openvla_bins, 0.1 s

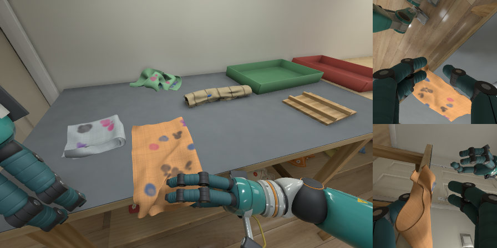R -18 124 270, -100 -4 -1, 4 -62 -79, 38, tips 0 -27 144, 12 28 146, -12 28 146. L -158 92 194, 28 77 57, -74 -20 64, 24, tips 0 21 146, 12 -20 147, -12 -20 146. Base. Head -15 38. Camera 275, 0 -79 -62

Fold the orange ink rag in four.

129 127 128 128 128 128 74 128 120 130 128 134 129 128 133 130 128 128 128 128 128 128 49 128 128 128 128 128 128 128 128 128 128 128 128 128 128
